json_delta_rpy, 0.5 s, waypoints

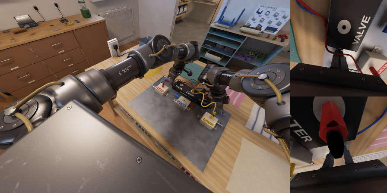R 611 -194 21, -3 -56 -83, 99 -13 5, 27. L 681 157 22, 1 9 -100, -98 20 1, 3. Base. Camera 114 45 560, 51 31 -80, 53 -85 0

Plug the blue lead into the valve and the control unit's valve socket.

{"right": {"position": {"x": -0.5, "y": -0.1, "z": -0.1}, "rotation": {"roll": 0.8, "pitch": -0.2, "yaw": 0.1}}, "left": {"position": {"x": -3.7, "y": -17.6, "z": 4.9}, "rotation": {"roll": -1.4, "pitch": 0.1, "yaw": -0.7}, "grip": 0.00}, "base": {"forward": -0.1, "left": 0.0, "turn_left": -0.1}}
